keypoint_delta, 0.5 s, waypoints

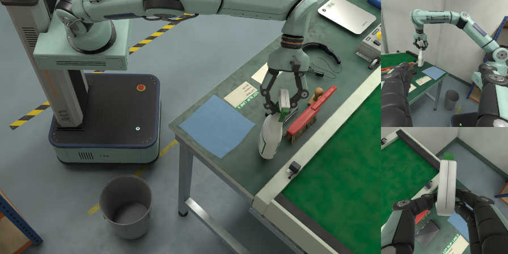R 296 865 664, -4 85 -53, -100 0 8, 19, tips 0 -23 176, 15 22 178, -15 16 177. L 174 780 1251, -20 7 -98, -95 -25 18, 152, tips 0 92 177, 15 -91 178, -15 -91 178. Camera 1848, 3 83 56, 100 -4 0

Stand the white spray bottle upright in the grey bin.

R464388487498500503528500496t500525489i500479492m500481492 L499500501500499499500499499
